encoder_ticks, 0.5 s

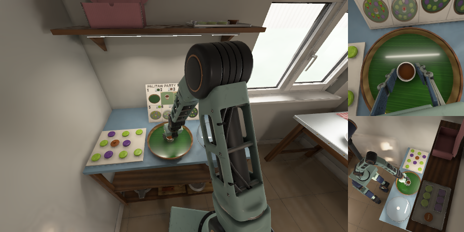R joints -26 31 0 121 3 3 -2, 503 227 43, 37 18 -91, 42 -91 -1, 61. Torso joints 369. Camera 4 144 673, 74 8 -66, 11 -99 0
1754,2406,2045,3425,2083,2085,2026,61,369

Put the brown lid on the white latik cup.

1747,2385,2040,3424,2083,2106,2029,66,369
